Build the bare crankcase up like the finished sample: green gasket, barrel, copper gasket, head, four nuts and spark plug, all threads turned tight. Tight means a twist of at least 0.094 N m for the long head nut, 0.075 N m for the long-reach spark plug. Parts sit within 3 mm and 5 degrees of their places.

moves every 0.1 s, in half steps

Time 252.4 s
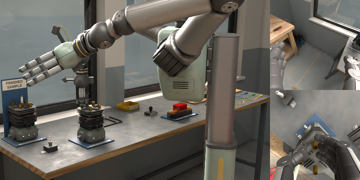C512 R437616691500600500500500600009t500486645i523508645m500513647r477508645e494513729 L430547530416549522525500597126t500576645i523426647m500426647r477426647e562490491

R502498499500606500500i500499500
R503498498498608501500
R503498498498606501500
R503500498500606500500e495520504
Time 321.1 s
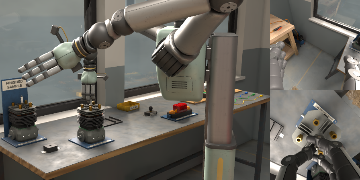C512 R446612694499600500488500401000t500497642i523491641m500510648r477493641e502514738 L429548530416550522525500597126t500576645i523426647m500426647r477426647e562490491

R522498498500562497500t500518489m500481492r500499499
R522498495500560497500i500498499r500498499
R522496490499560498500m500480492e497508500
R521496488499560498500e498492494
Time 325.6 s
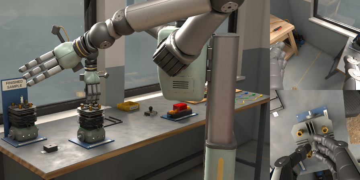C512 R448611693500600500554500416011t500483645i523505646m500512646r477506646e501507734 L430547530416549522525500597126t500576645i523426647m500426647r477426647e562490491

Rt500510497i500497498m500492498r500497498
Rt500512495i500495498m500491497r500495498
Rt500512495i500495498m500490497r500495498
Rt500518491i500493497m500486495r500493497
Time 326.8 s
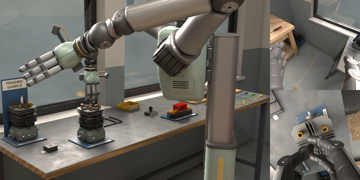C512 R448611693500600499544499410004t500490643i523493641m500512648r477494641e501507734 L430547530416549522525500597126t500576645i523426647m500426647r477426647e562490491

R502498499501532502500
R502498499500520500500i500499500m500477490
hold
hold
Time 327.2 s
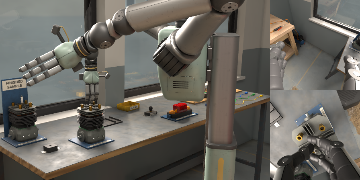C512 R448611693500600499531499405004t500490643i523493641m500512648r477494641e502508735 L430547530416549522525500597126t500576645i523426647m500426647r477426647e562490491

R500498497501516502500
R500498497501532502500t500517491m500476489r500499500
R500498497501536502500
R500500497501534502500
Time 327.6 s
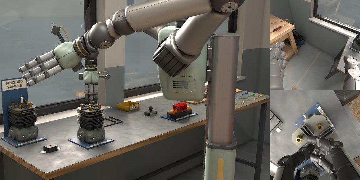C512 R448611693500600500513500401004t500491643i523492641m500512648r477493641e502509736 L430547530416549522525500597126t500576645i523426647m500426647r477426647e562490491

R500500497500522500500
hold
Rt500517492m500475489
hold
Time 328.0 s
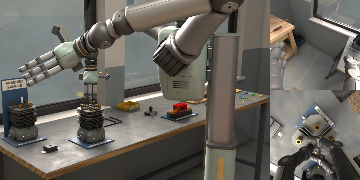C512 R448611693500600499504499400004t500491643i523492641m500512648r477493641e502510736 L430547530416549522525500597126t500576645i523426647m500426647r477426647e562490491

R500498497503502500500
R500500497503512500500i500499500m500474488r500499500
R502500496501520502500
R502500496500516500500
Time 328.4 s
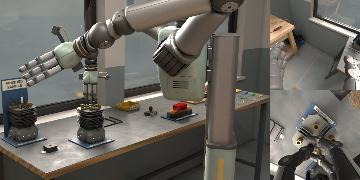C512 R448611693500600500495500400004t500491643i523492641m500513648r477492641e501510736 L430547530416549522525500597126t500576645i523426647m500426647r477426647e562490491

Rt500518491m500473487
hold
R500500497501500502500
hold
Rt500513494i500499500m500481492
R502500496t500505498i500499500m500492498
Rt500499500i500501500m500501500
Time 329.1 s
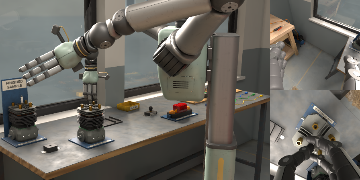C512 R448611693500600500494500400006t500490644i523491641m500513649r477492641e501510736 L430547530416549522525500597126t500576645i523426647m500426647r477426647e562490491

R502500496r500501500
Rt500499499i500502500r500502500
Ri500502500m500500499
Rt500498499i500504500m500503499r500504500
Rt500493501i500512503m500506499r500512503
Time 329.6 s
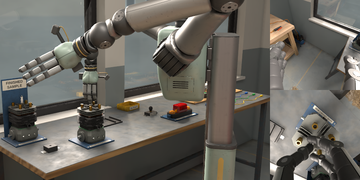C512 R448611693500600500494500400010t500488643i523493641m500515648r477494641e501510736 L430547530416549522525500597126t500576645i523426647m500426647r477426647e562490491

Rt500488501i500520505r500517504
Rt500490501i500518505m500502499r500519505
Rt500495500i500514503r500514503
Rt500500501i500508501r500509502
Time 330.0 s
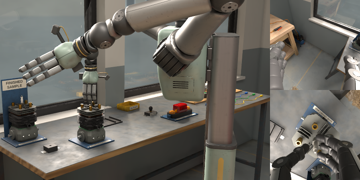C512 R448611693500600500494500400023t500478644i523512646m500519647r477513645e501510736 L430547530416549522525500597126t500576645i523426647m500426647r477426647e562490491

Ri500505501m500499500
R502498496t500502501r500503501
Rt500502500
R502498496
R502498496i500501500
hold
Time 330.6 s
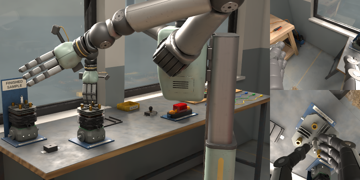C512 R448611693500600500494500400020t500480645i523517646m500518647r477517647e501510736 L430547530416549522525500597126t500576645i523426647m500426647r477426647e562490491

R503498495
hold
R502500496
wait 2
R503482498
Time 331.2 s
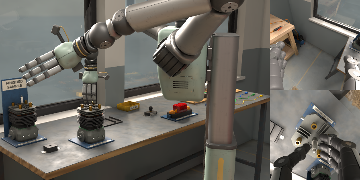C512 R448611692500600500494500400020t500480645i523518646m500518647r477518647e501510736 L430547530416549522525500597126t500576645i523426647m500426647r477426647e562490491

R502462499t500499500i500502500m500501500r500502500e507482497
R502450506500502503500t500495500i500505500m500505500r500505500e516476500
R504448517503506507500t500492500i500508500m500508500r500509500
R503452546508518519500t500489500i500511500m500511500r500511500
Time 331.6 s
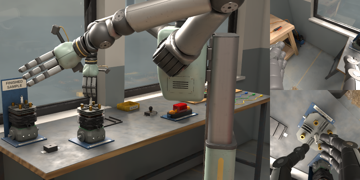C512 R448601695497600501492501400027t500477645i523522646m500522647r477522647e505505737 L430547530416549522525500597126t500576645i523426647m500426647r477426647e562490491

R502460573511528530500t500488500i500512500m500512500r500512500
R501470591511534540500t500487500i500512500m500512500r500512500
R501478597513538546500t500490500i500510500m500510500r500509500
R500488587510532541500i500506500r500506500e576534547
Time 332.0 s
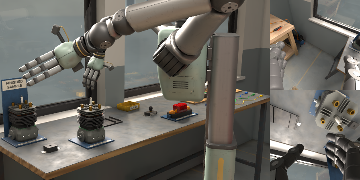C512 R447595714472595513467503406053t500464645i523535647m500535647r477535647e522508748 L430547530416549522525500597126t500576645i523426647m500426647r477426647e562490491

R501496571505524532500
R500506548503514520500
R501514530
R502510512501502502500
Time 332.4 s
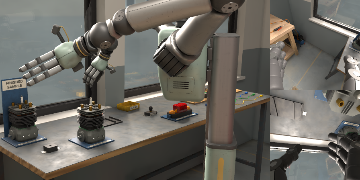C512 R446595726459589519456499410059t500461645i523537647m500538647r477538647e533514754 L430547530416549522525500597126t500576645i523426647m500426647r477426647e562490491

hold
hold
R502498496
R502498499t500498500i500502500m500501500r500501500
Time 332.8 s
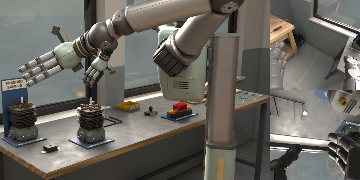C512 R446596727459589520455499410059t500461645i523538647m500538647r477538647e533515755 L430547530416549522525500597126t500576645i523426647m500426647r477426647e562490491

R505500516500504500500t500495500i500505500m500505500r500505500
R510500541499510498500t500491500i500508500m500508500r500508500
R513498571499516498500t500491500i500509500m500509500r500509500
R518498593498520497500e537522514
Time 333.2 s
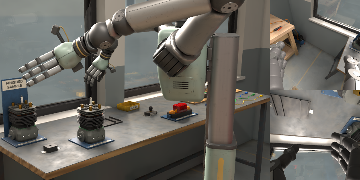C512 R448596739462590522448499415075t500453645i523546647m500546647r477545647e538518757 L430548530416549522525500597126t500576645i523426647m500426647r477426647e562490491

R519498597498522497500r500504500e532520511
R518498593499520498500e527518509
R515500567500516497500e512514506
R509498544502512499500e501506502
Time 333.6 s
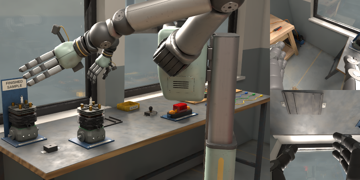C512 R451596757467591526437499422079t500451645i523548647m500548647r477548647e545522759 L430547530416549522525500597126t500576645i523426647m500426647r477426647e562490491

R505498519
hold
R503498498
hold
